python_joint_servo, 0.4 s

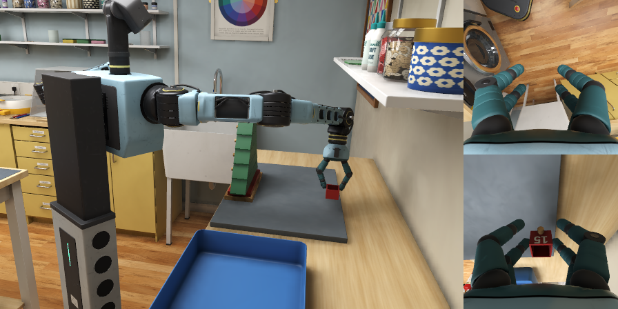R joints 93 57 -107 53 93 -91 59, 496 -528 969, -21 -10 -97, 45 -90 0, 47, tips 18 -32 131, 19 32 131, -19 26 133, -19 -25 133. L joints 124 106 -105 131 95 -109 -45, 305 399 1081, -1 0 -100, -30 95 0, 50, tips 19 33 131, 19 -33 131, -19 -33 131, -19 33 131. Torso joints 746. Base. Camera -578 -1038 1417, 71 64 -30, 67 -74 2
right.servo_j([1.632, 0.998, -1.876, 0.932, 1.628, -1.584, 1.032])
right.gripper.move(0.047)
right.move_thumb(0.018, -0.032, 0.131)
right.move_index(0.019, 0.032, 0.131)
right.move_middle(-0.019, 0.026, 0.133)
right.move_ring(-0.019, -0.025, 0.133)
left.servo_j([2.157, 1.843, -1.832, 2.294, 1.663, -1.904, -0.781])
left.gripper.move(0.050)
left.move_thumb(0.019, 0.033, 0.131)
left.move_index(0.019, -0.033, 0.131)
left.move_middle(-0.019, -0.033, 0.131)
left.move_ring(-0.019, 0.033, 0.131)
torso.move(0.746)
base.move(0.000, 0.000, 0.000)

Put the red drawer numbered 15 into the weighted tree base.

right.servo_j([1.630, 0.994, -1.876, 0.925, 1.630, -1.583, 1.029])
right.gripper.move(0.048)
right.move_middle(-0.019, 0.012, 0.130)
right.move_ring(-0.019, -0.012, 0.130)
left.servo_j([2.156, 1.841, -1.833, 2.293, 1.663, -1.904, -0.781])
left.gripper.move(0.049)
base.move(-0.057, 0.003, 0.007)
